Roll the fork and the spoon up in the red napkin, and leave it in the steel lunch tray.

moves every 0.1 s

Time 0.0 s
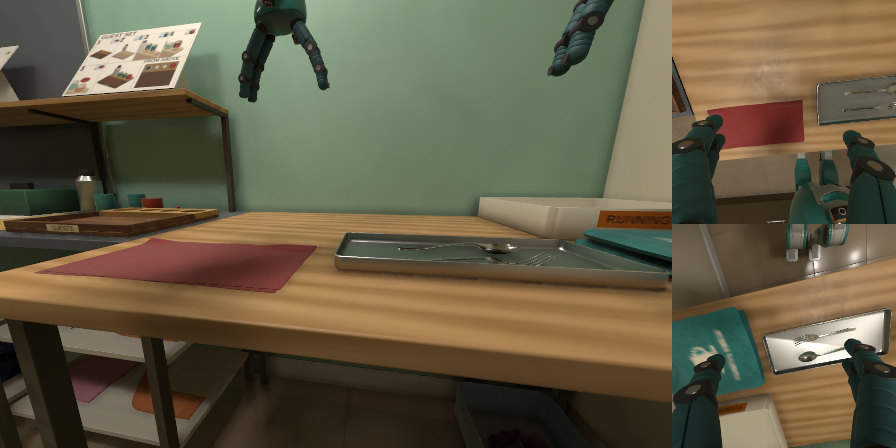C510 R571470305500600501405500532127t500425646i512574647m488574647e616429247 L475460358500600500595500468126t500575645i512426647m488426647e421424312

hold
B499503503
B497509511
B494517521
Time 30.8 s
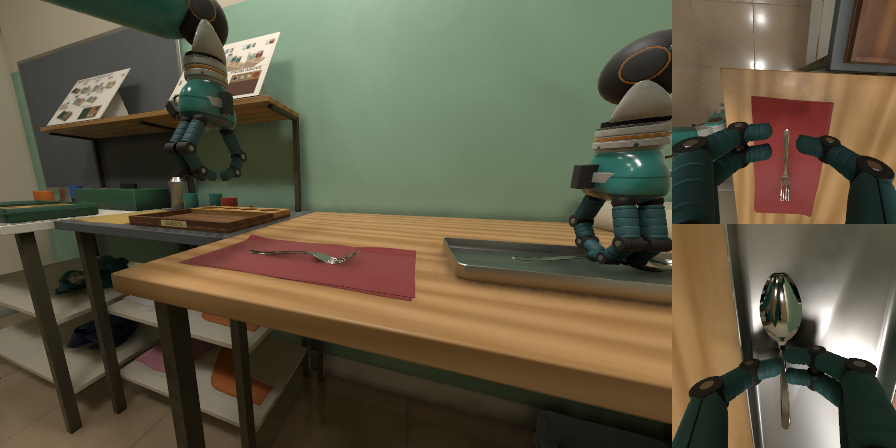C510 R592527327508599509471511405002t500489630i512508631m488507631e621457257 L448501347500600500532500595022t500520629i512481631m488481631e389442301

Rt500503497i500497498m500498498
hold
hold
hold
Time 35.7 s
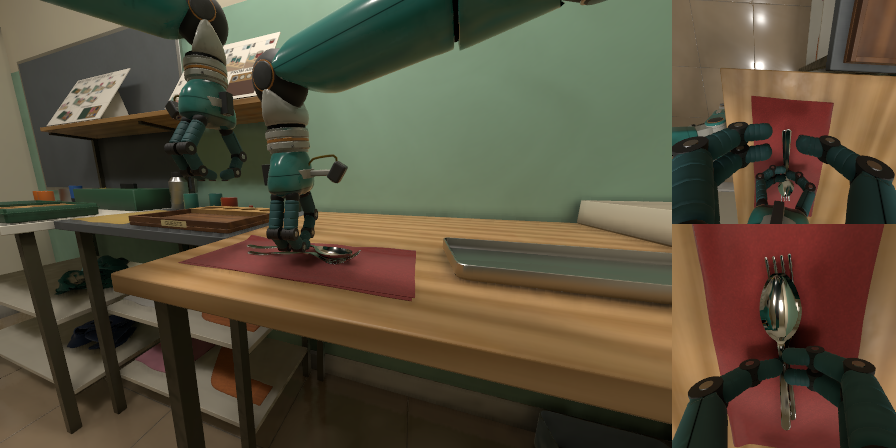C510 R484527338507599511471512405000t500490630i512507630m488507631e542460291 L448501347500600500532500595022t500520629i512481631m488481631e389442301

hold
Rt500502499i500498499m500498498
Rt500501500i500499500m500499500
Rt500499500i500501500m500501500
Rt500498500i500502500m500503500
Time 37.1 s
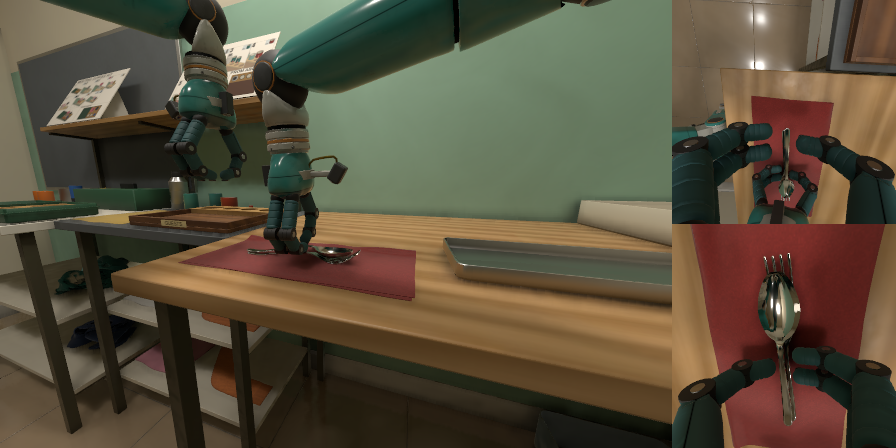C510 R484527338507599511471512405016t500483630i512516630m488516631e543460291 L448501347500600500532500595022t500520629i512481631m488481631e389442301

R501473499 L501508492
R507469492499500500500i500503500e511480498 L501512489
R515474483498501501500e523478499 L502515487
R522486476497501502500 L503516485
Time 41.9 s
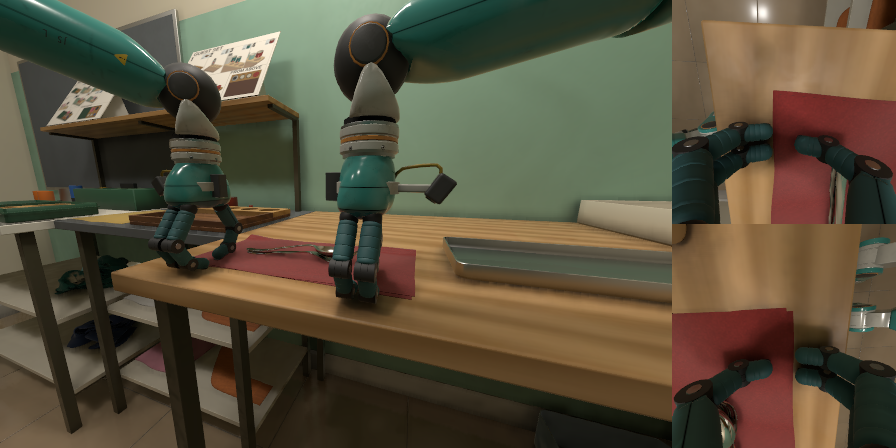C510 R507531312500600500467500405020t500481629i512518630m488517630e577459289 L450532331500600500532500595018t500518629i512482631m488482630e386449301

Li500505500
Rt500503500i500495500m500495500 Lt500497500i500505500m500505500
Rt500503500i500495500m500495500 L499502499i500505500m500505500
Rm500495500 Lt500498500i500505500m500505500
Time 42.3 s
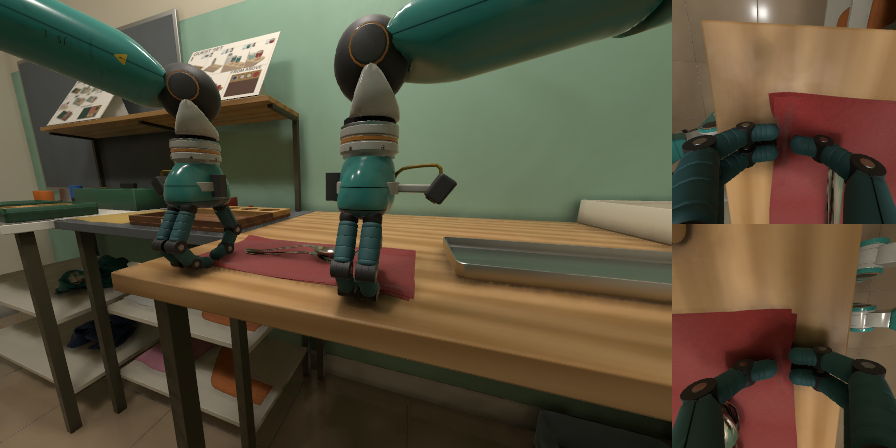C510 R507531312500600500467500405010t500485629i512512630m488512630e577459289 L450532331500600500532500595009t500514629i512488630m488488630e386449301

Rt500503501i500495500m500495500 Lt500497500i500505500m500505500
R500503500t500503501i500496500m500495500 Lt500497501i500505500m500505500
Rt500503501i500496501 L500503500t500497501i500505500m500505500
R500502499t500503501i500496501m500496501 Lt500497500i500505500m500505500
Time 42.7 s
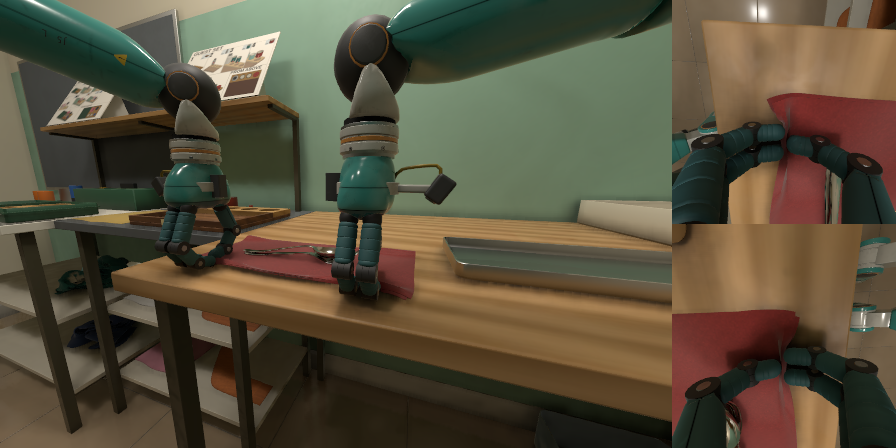C510 R507531312500600500467500405002t500489629i512508630m488507630e577459289 L450532331500600500532500595001t500511629i512493630m488493630e386449301

Rt500503501i500496501m500496501 L499502500t500497501i500505501
Rt500504501i500495500m500495500 Lt500501501i500505500m500505500
Rt500499501i500495500m500495500 Li500505500m500505500
Rt500500499i500497499m500498499 Li500505499m500506499
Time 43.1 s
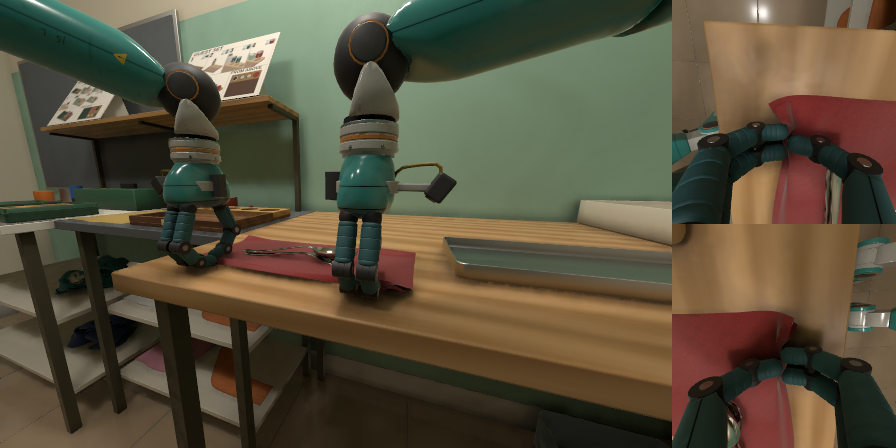C510 R507531312500600500467500405000t500489630i512505632m488504632e577459289 L450531331500600500532500595000t500512629i512496631m488496631e386449301

Rt500503498i500497498m500497498 Lt500497499i500502499m500502499
R501503501t500506497i500496497m500496497 L500502501t500494497i500503497m500503497
Rt500508496i500495496m500494496 Lt500491496i500505496m500504496
Ri500495497
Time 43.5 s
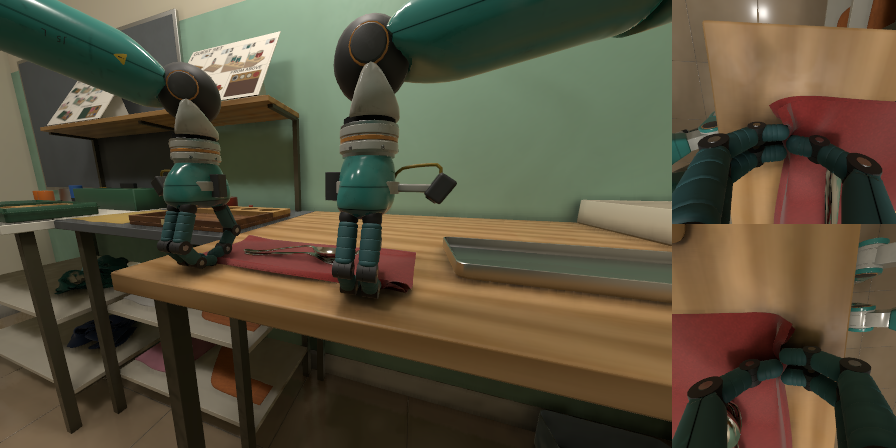C510 R507531312500600500468500405000t500490629i512504630m488504630e577459289 L450532331500600500532500595000t500510629i512497630m488495631e386449301

Rm500494497 Lm500505497
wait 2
R500494503 L501494502
R500488505499500499500 L502487504
R501485507 L504484506499500500500
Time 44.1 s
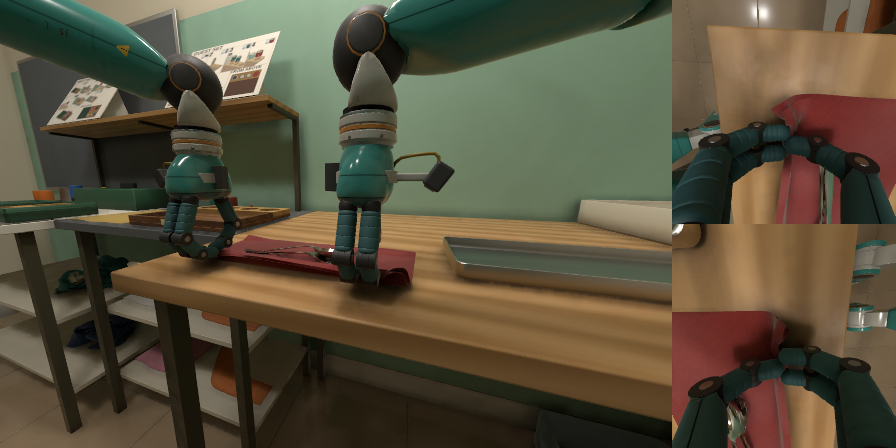C510 R507528313500600499467499405000t500491629i512503630m488504631e576458289 L451528332500600500532500595000t500509629i512497630m488496631e386448301

R502485508498500500500 L504485507
R503485511497500501500 L504486510498500501500
R504487512496500502500 L504488512496500502500
R505490513493500502500 L505490514493500503500
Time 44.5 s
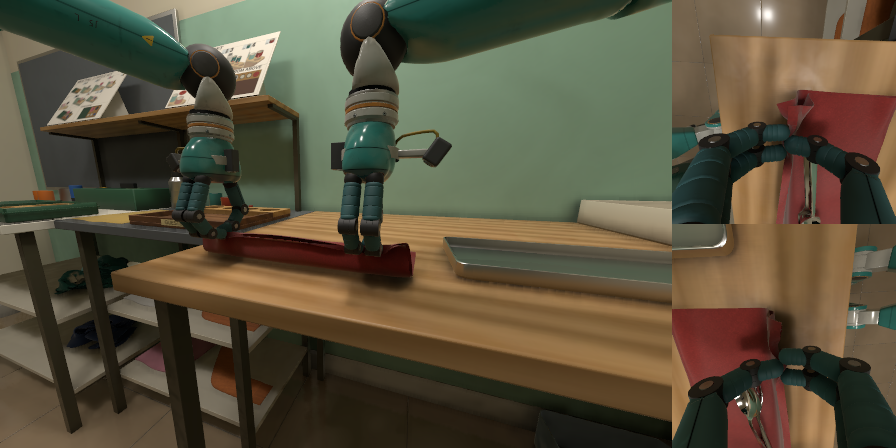C510 R508522317498600494467494406000t500491629i512503630m488504631e576457289 L452522337498600495532506595000t500509629i512497630m488496631e389447303

R505493515490500503500 L505492515490500504500
R505497516488500504500 L506496516488500504500
R506500517487500505500 L506500517486500505500e531498523
R506505516487500505500 L505505516486500505500
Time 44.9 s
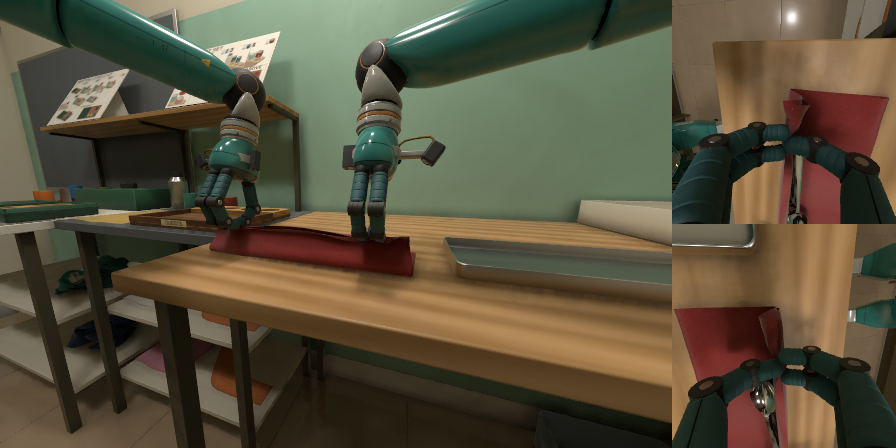C510 R510521324492597476469474409000t500491629i512503630m488504631e573461290 L455521343491597476531526591000t500509629i512497630m488496631e400446312

R505508514487500504500 L505508514488500505500
R503510510488500504500 L504510510489500504500
R502509508491500503500 L503509508491500503500
R502506504495500502500 L502506504495500502500
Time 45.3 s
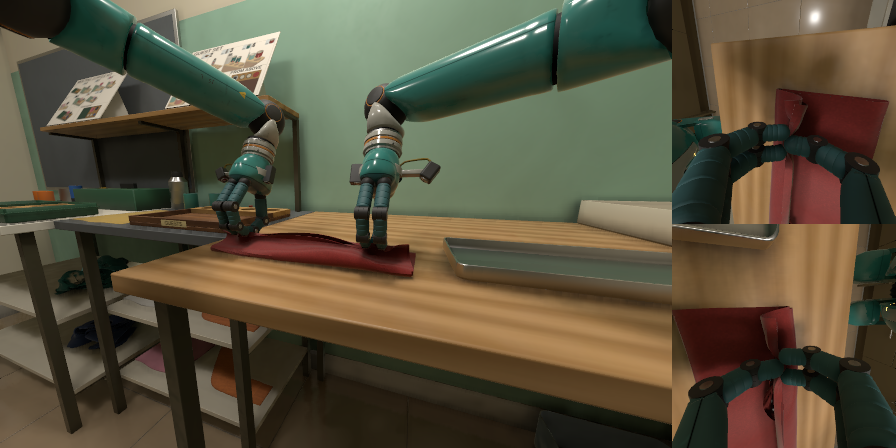C510 R512525328487591460471458414000t500491629i512503630m488504631e566468292 L456525347487591461529541586000t500509629i512497630m488496631e412450320

hold
R500500500 L499500500500500500500
hold
hold
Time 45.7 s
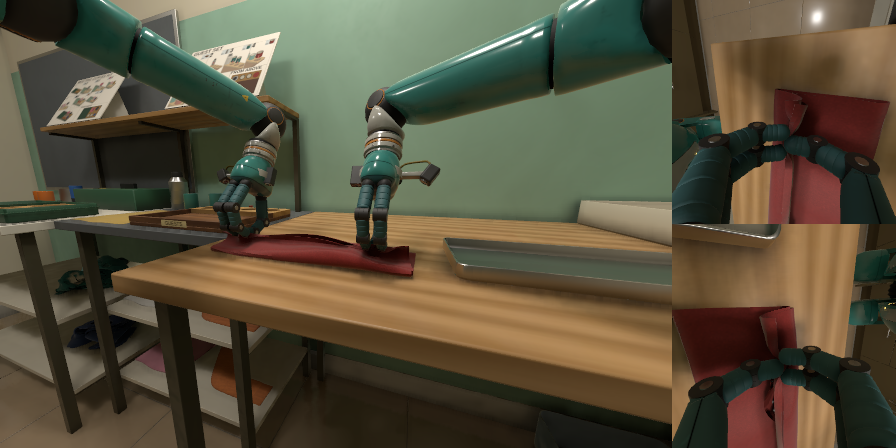C510 R512525328487591460471458414000t500491629i512503630m488504631e565469292 L456525347486591460529542586000t500509629i512497630m488496631e413450320

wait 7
Rt500505497i500497498m500496497 Lt500496498i500503498m500504498
Rt500499499i500504500m500504499 Lt500502499i500496499m500497499
Rt500492500i500512500m500512499 Lt500508501i500487501m500489500
Rt500489501i500514500m500514500 Lt500511501i500485500m500486500
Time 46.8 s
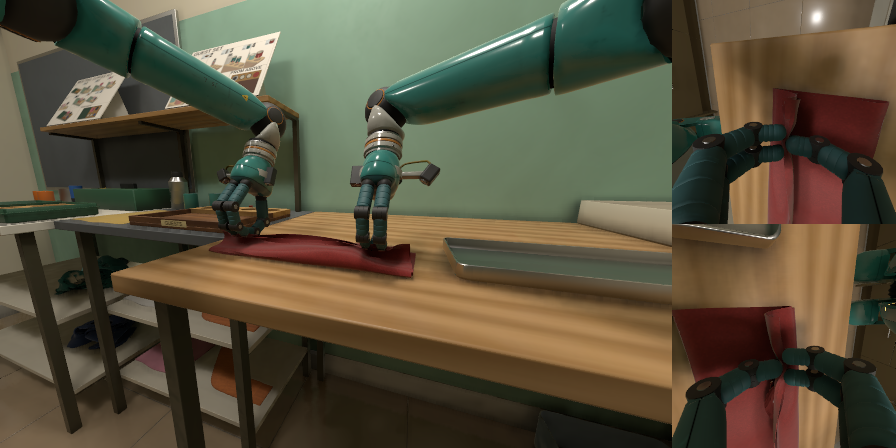C510 R512525328487591460471458414005t500488628i512509630m488509630e565469292 L456525347486591461529542586005t500513629i512491630m488491630e413450320

Ri500512501m500512501 Li500487501
Li500493500
hold
Ri500501500
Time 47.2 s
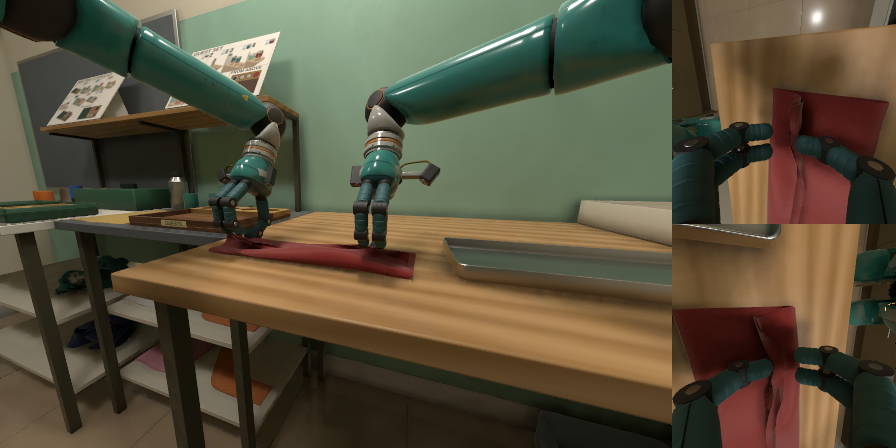C510 R512525328487591460471458414022t500480630i512518631m488518631e565469292 L456525347486591461529542586021t500520629i512482630m488482631e413450320

hold
hold
R501500502503500499500 L501500502503500499500
R502501507510500496500e508490498 L502501506510500496500
R503501510516500494500e512484497 L503501510516500494500
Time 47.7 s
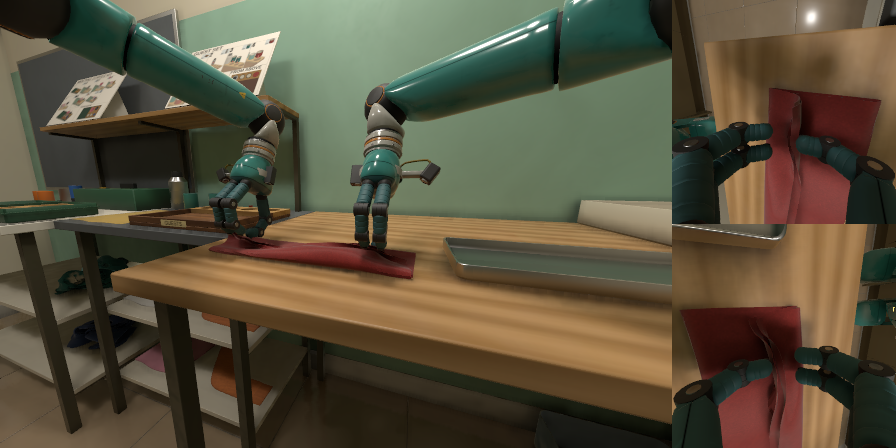C510 R512525330489593466470464412022t500480630i512518631m488519631e566467292 L457525348489594467530535589022t500520629i512481630m488481631e411449319

R504500511517500494500e513484496 L504500511517500494500
R505499512517500495500 L505499512517500494500
R505500514517500494500 L505500514518500494500
R505497514514500495500 L505497514514500495500
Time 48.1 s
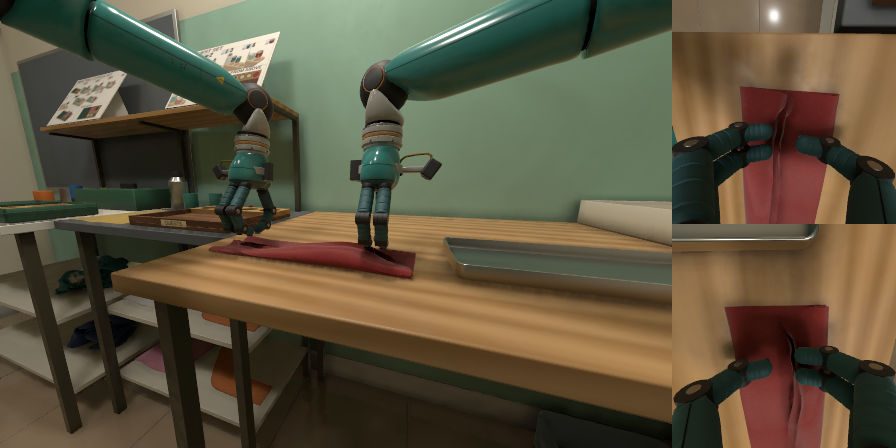C510 R514525336498600491468491406022t500480630i512518631m488519631e571461291 L459525355497600492532508594022t500520629i512481630m488481631e403448315

R505493514509500497500 L504492514508500497500
R505490513 L504489514
R505489513 L504488513501500500500
R505488512 L503487512e508495503
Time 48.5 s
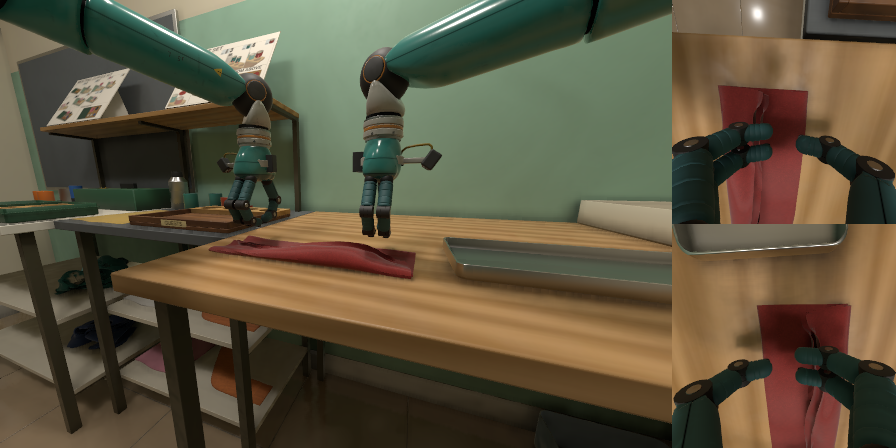C510 R517521342500600499468499405022t500480630i512518631m488519631e570459291 L461521361500600500532500595022t500520629i512481630m488481631e404447315

R505487511 L502487512e508493502
R504490509 L502490510
R502496504
hold
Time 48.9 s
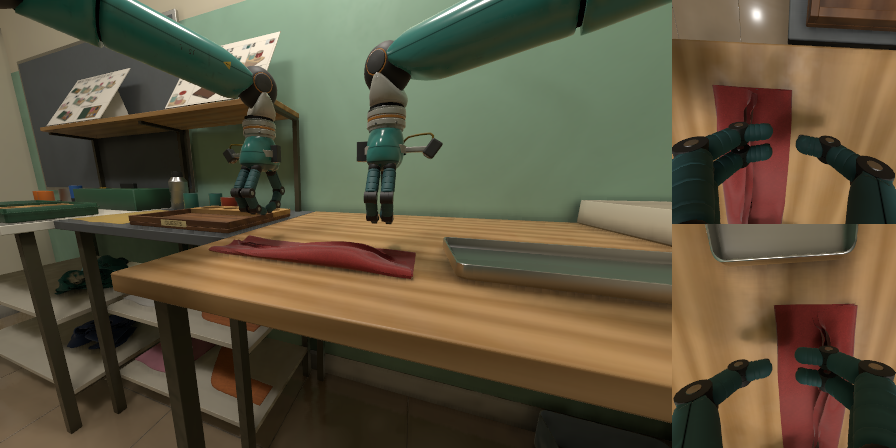C510 R518517345500600499468499405022t500480630i512518631m488519631e569457291 L461517365500600500532500595022t500520629i512481630m488481631e407445316

hold
R501510503 L500511502
R502521506 L501522504
R502526505e497510502 L501526503
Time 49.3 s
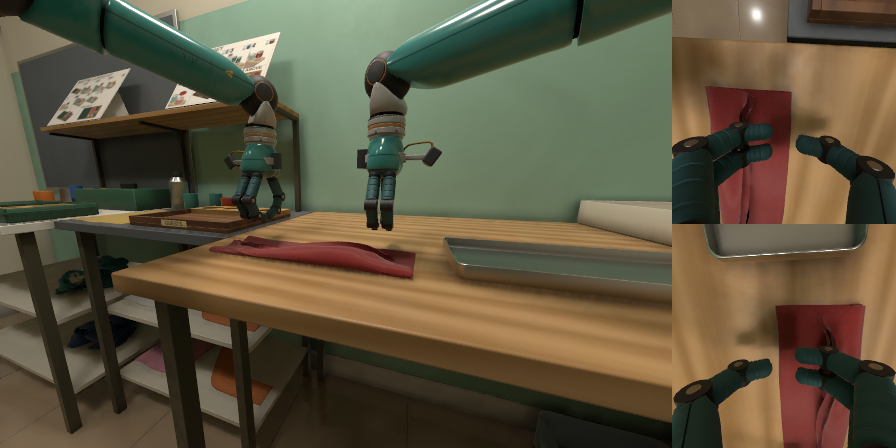C510 R519522346500600499468499405022t500480630i512518631m488519631e568460291 L462522365500600500532500595022t500520629i512481630m488481631e408447317

R501524502e499508501 L501524501
R500519500e500510501 L500520500
R500515499 L500515500
R500508500 L500508500
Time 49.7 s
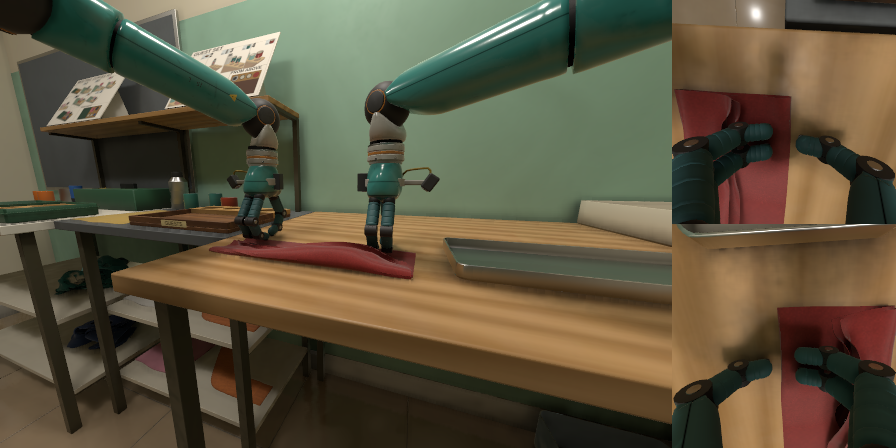C510 R519530347500600499468499405022t500480630i512518631m488519631e568464292 L462531366500600500532500595022t500520629i512481630m488481631e409450318

hold
L500500500
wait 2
R500501500 L500501500
R500502500 L500502500
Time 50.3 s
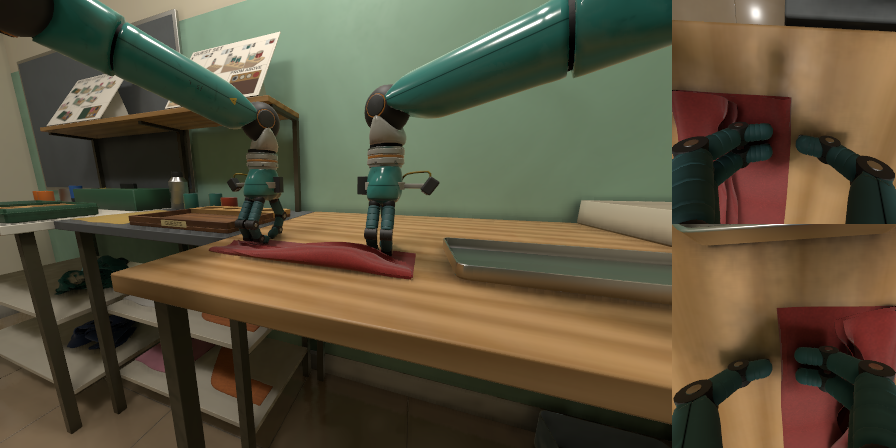C510 R519531347500600499468499405022t500480630i512518631m488518631e568465292 L462532366500600500532500595022t500520629i512481630m488481631e409450319

R500503500 L500502500
R500503500 L500503500
hold
R500503500t500501500 Li500500501
Ri500501501 Lt500499500
hold
Rm500501501
Lm500499501
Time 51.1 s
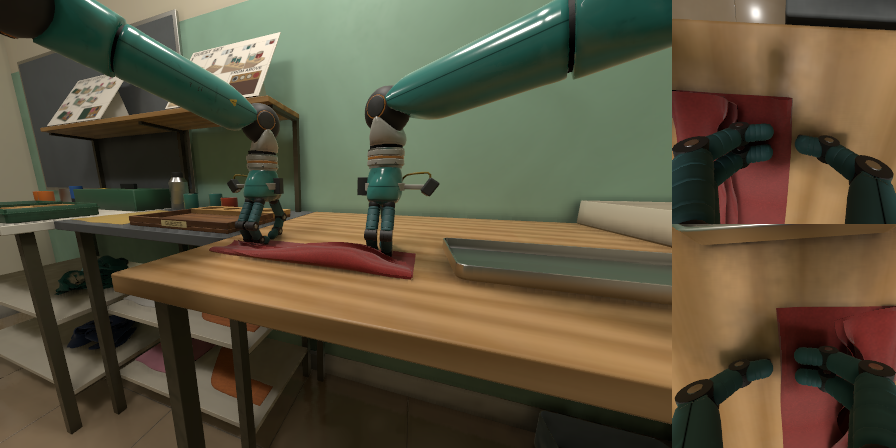C510 R519531347500600499468499405021t500481629i512518630m488518630e568465292 L462532366500600500532500595020t500519629i512482630m488482630e409450319

Rt500504500i500497501m500497501 Lt500496500i500503501m500503501
Rt500505500i500496501m500496501 Lt500495500i500504501m500504501
Ri500496500 Li500504501m500504501
Rt500504500i500495500m500496500 Lt500497500i500504500m500504500
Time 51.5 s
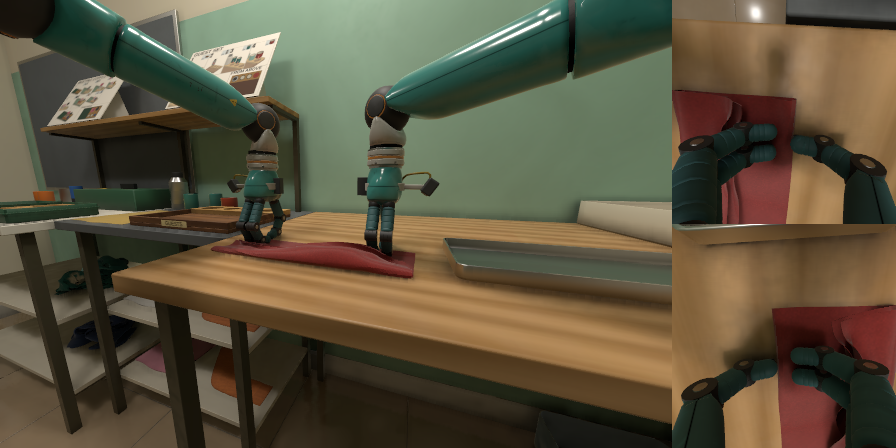C510 R519531347500600499468499405012t500485629i512514630m488514630e568465292 L462532366500600500532500595012t500515629i512486630m488486630e409450319

Ri500496500m500496500 Lt500497500i500504500m500504500
Rt500503500i500496500m500496500 Lt500497500i500504500m500504500
Rt500503500i500496501m500496501 Lt500497500i500504501m500504501
Rt500503500i500496501m500496501 Lt500497500i500504501m500504501
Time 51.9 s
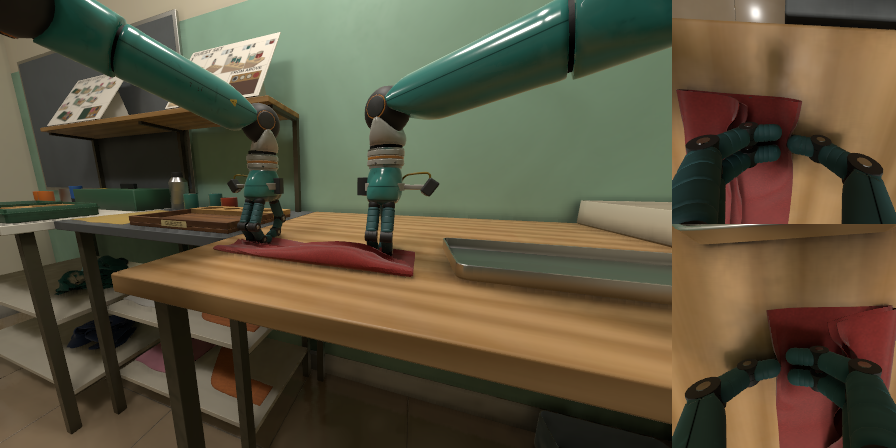C510 R519532347500600499468499405005t500488629i512509630m488510630e568465292 L462532366500600500532500595005t500512629i512490630m488490630e409450319

Rt500503500i500496501m500496501 Lt500496500i500504501m500504501
Rt500504500i500496500m500496500 Lt500496500i500504501m500504501
Rt500504500i500496500m500496500 Lt500496500i500504500m500504500
Rt500504500i500496500m500496500 Lt500496500i500505500m500505500
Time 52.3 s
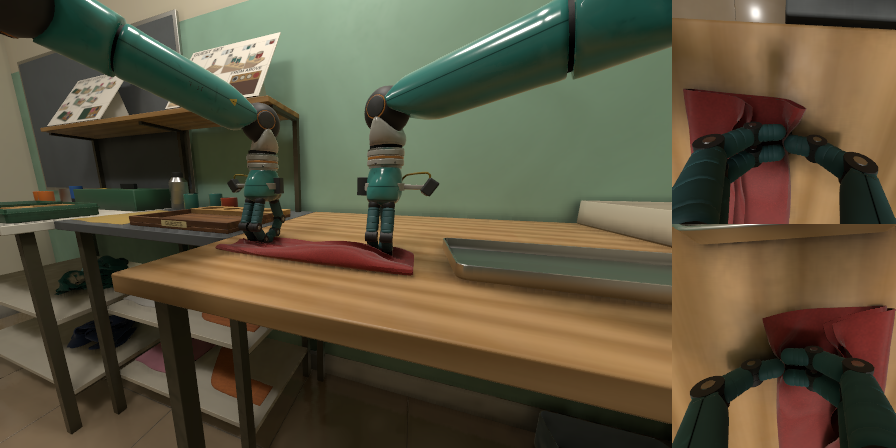C510 R519532347500600499468500405000t500492629i512505630m488506630e568465292 L462532366500600500532500595000t500509630i512494630m488494630e409450319

Rt500504501i500496501m500496501 Lt500496500i500505500m500505500
Rt500499500i500496500m500496500 Lt500501500i500500501m500505500
Ri500496500m500495500 Lt500499499i500501499m500501499
Rt500502498i500498499m500498499 L499503501t500496497i500503498m500503498
R501503501t500506497i500497498m500498498 Lt500492496i500505497m500504497
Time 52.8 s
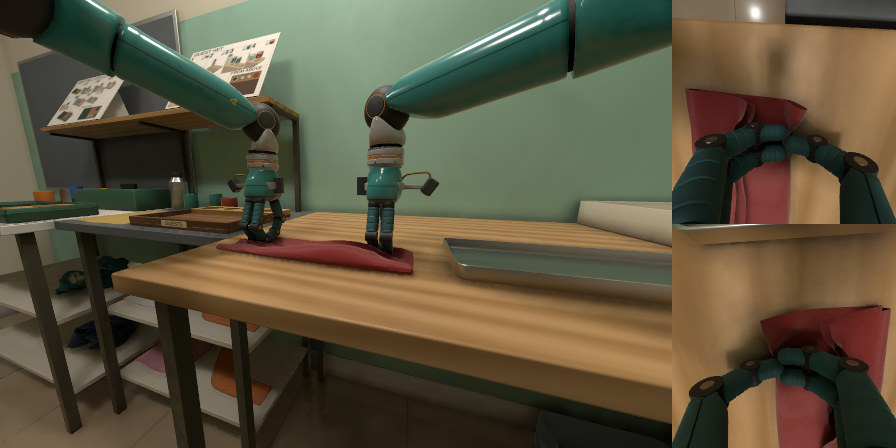C510 R519531347500600499468500405000t500491630i512502631m488503631e568465292 L462532366500600500532500595000t500509630i512495630m488495631e409450319

Rt500508496i500496497m500496497 L500502500t500492496i500506497m500505497
R501502500t500508496
hold
hold
R498494498 L499494497
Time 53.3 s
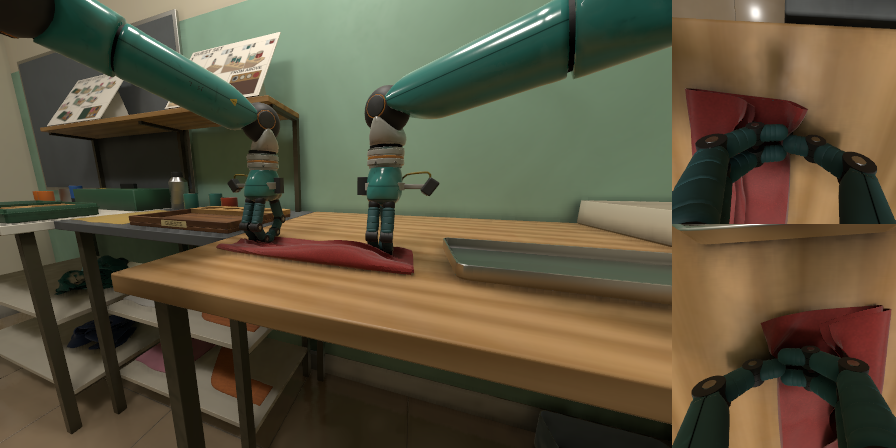C510 R519531347500600499468500405000t500493629i512503630m488504630e568465292 L462532366500600500532500595000t500508629i512495630m488495630e409450319

R496486495501500500500 L499485494
R496481493503500499500 L499481492502501499500
R496481491503500499500 L497482490503501499500
R495482489503500499500 L496483489504500499500
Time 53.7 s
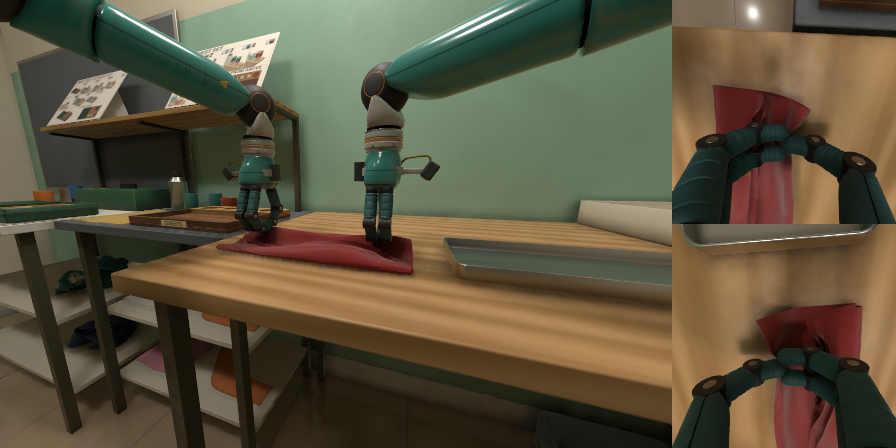C510 R517524344501600503468503405000t500493629i512503630m488504630e570460291 L461525362501600502533497594000t500507630i512495630m488495630e405447316

R496484488504500498500 L496484488504499498500
R495486486506500498500 L495486486505500497500
R494489483508500498500e509484495 L494490483508500497500
R493493481509500497500e507484495 L493494481510500497500
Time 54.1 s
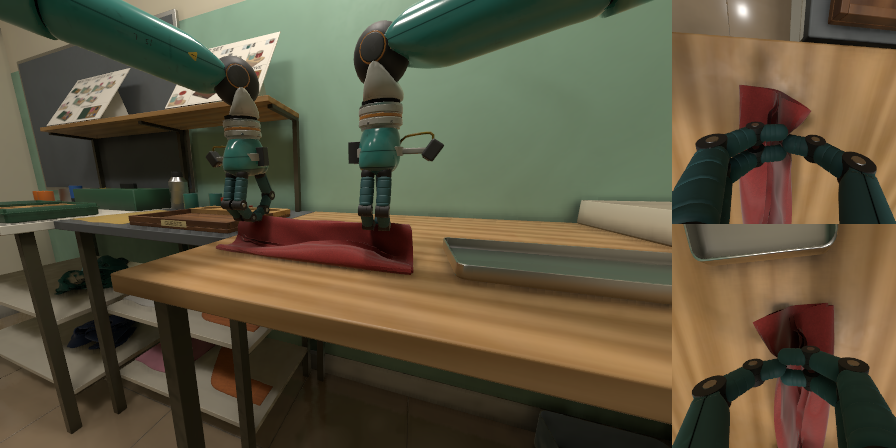C510 R515518338504599512468513406000t500493629i512503630m488504630e574454289 L459519356504599512532488594000t500507630i512495630m488495630e396446309

R493498479510500496500e505485495 L493497480510500496500
R493502479511500496500 L493501480511500496500
R493504480511500496500 L493505480511500496500
R493507482510500496500 L494508480510500496500
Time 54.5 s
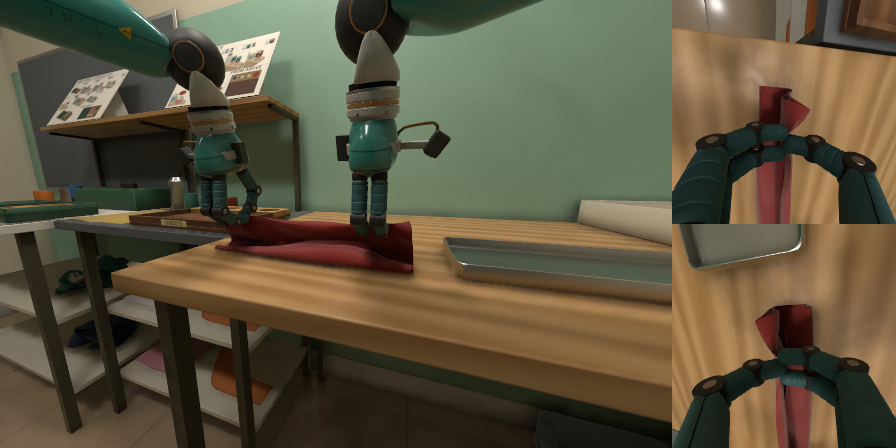C510 R512518329510595528469530410000t500493629i512503630m488504630e575448287 L456519348510595528531470590000t500507630i512495630m488495630e385447299

R493509482509500497500 L494510481509500497500
R494510484508500497500 L495511483508500497500
R494511485507500497500 L496510485507501497500
R495510487505500498500 L496509487505500498500
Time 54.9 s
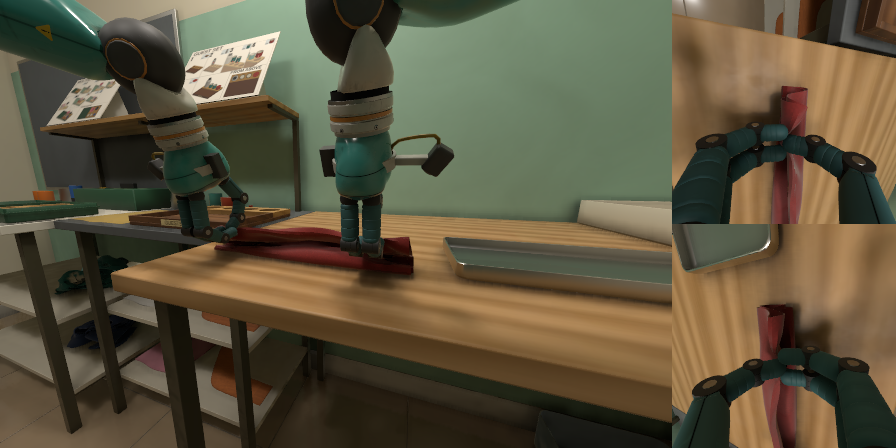C510 R509522322514590540471543414000t500493629i512503630m488504630e572447288 L454523341514590540530457585000t500507630i512495630m488495630e379450292

R496507490503500499500 L497508490503500499500
R498504494 L498505494
hold
R500501500500500500500
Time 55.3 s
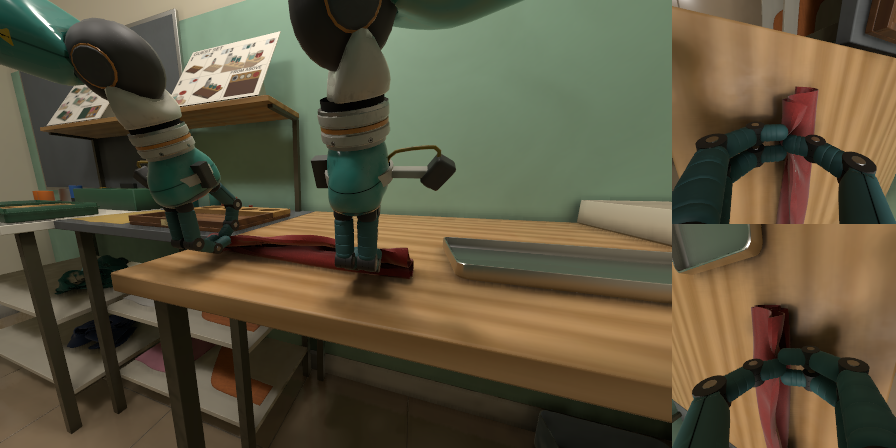C510 R508524320515589543471545416000t500493629i512503630m488504630e570448288 L453525338515589543529455584000t500507630i512495630m488495630e377451289

hold
R500500500
hold
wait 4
R500500499499500501500t500501498i500501499m500501499 L500499499499500500500t500499498i500500499m500500499
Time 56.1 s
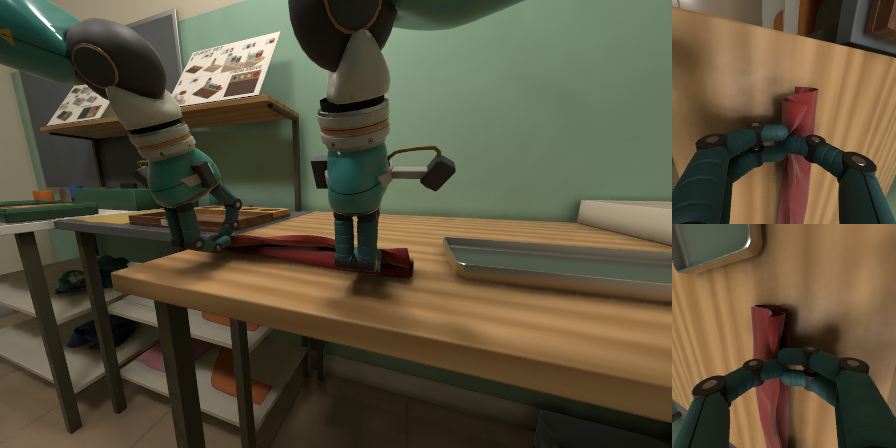C510 R508524320515589543471545416000t500493629i512503630m488504630e570448288 L453525338515589542529455584000t500507630i512495630m488495630e377451290

R500499499498500501500t500489501i500515501m500514501 L500499499498500501500t500511501i500487501m500487501
R499499499497500501500t500478501i500525501m500523501 L500499499497500501500t500522500i500480500m500480500
R499500499t500476502i500522501m500520501 Lt500523502i500476501m500476501
R499500498497500501500i500517500m500517500 L499500499497500501500m500483500
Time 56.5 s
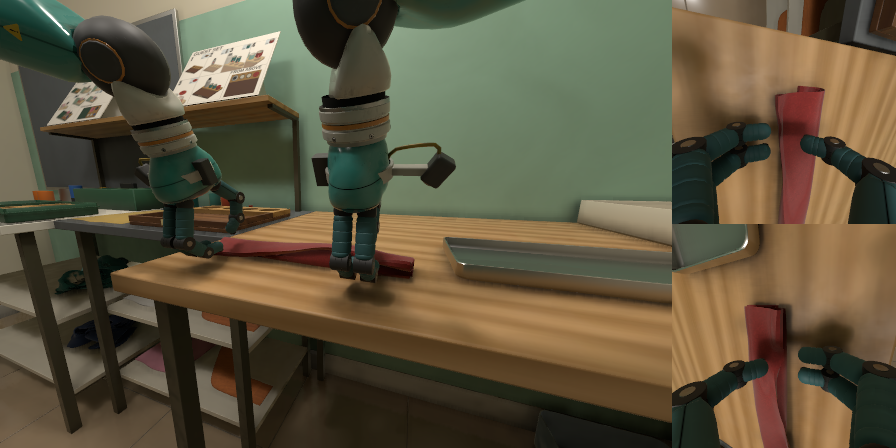C510 R508524319514591540471542414034t500473631i512524631m488523631e571448288 L453525337514591539530458586034t500527631i512476631m488476631e378451290

R499499496492500502500 L498499496492500503500i500490500m500490500
R498498494487500504500e507502499 L497498494487500505500t500503500
R498498493485500506500e507503499 L497498493485500506500
R497497493485500506500 L498498493484500506500
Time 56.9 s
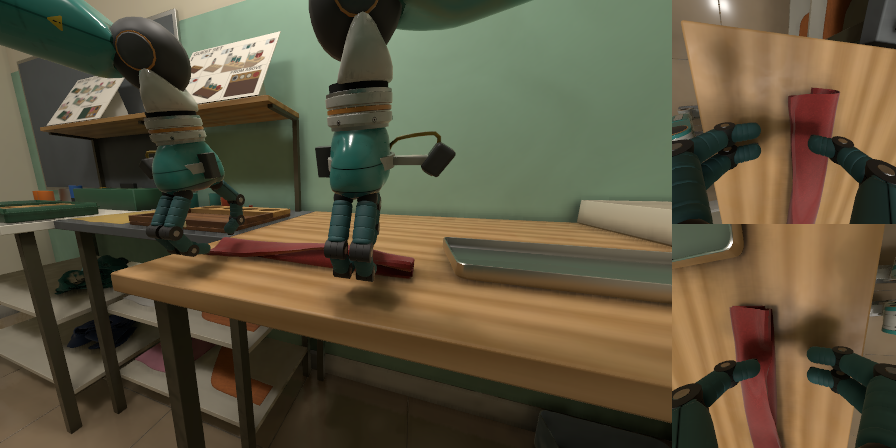C510 R507524316508597522468523408046t500468631i512530631m488530631e573449288 L452524334507597521532478592045t500532631i512470631m488470631e380450293

R498495495485500505500t500500499 L498494495485500505500t500499499
R499491498485500505500 L499490498486500505500t500499499
R503488503488500504500 L500487503489500504500e513492512
R507488507492500503500 L501487509492500503500e512490510
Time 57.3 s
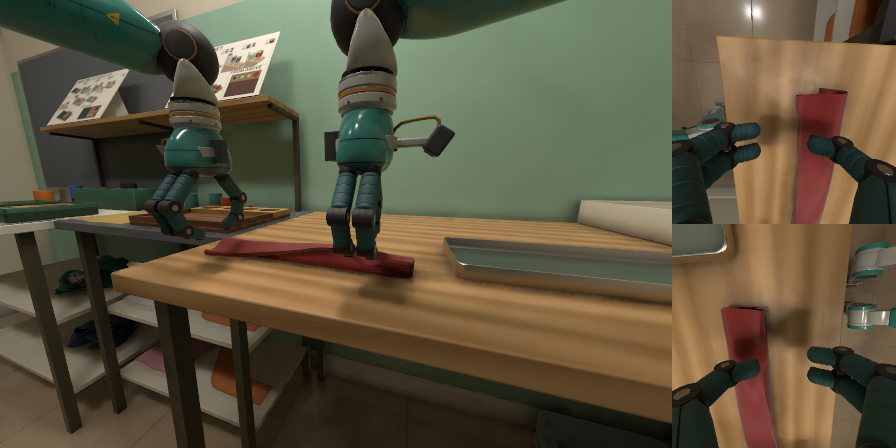C510 R507520315501600502468503405046t500468630i512530631m488530631e576452288 L452520334501600503533497594045t500531630i512469631m488470631e385447299

R509491511 L500490514e509495508
R511495513499500500500 L499494517e506499506
R512496513 L497496518e506499505
R513496513 L498496518
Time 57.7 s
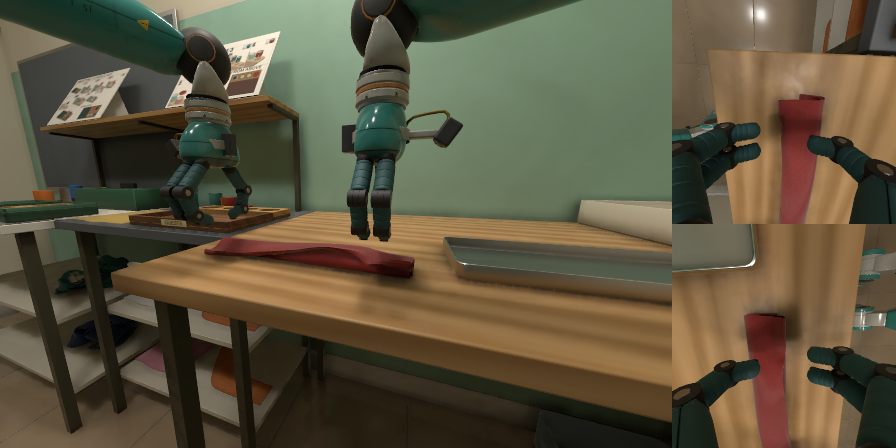C510 R512517321500600500468500405046t500468630i512530631m488530631e578452287 L451517341500600500533500594045t500531630i512469631m488470631e388445302

R513496513 L499496518
R512497512 L499497517
R507498507 L499498511
hold
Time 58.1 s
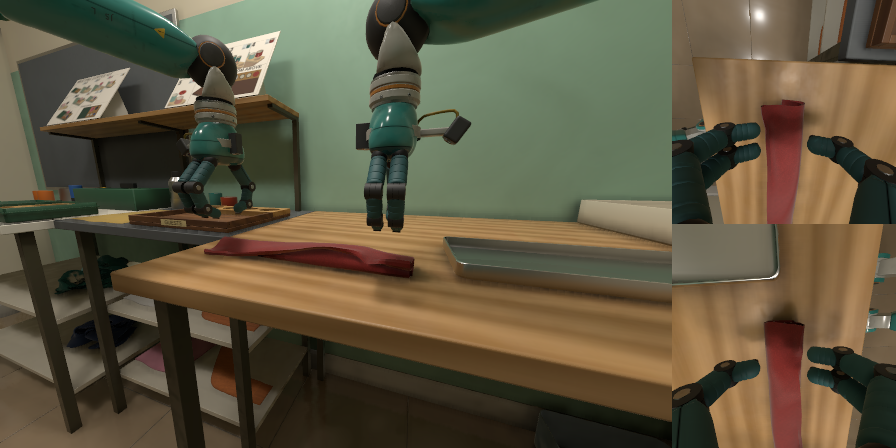C510 R516516325500600500468500405046t500468630i512530631m488530631e580452287 L451515347500600500533500594045t500531630i512469631m488470631e390445304

hold
hold
R500511503t500498501i500503501m500503501 L502512502t500503501i500497502m500497502
R501523506 L503523504t500503502
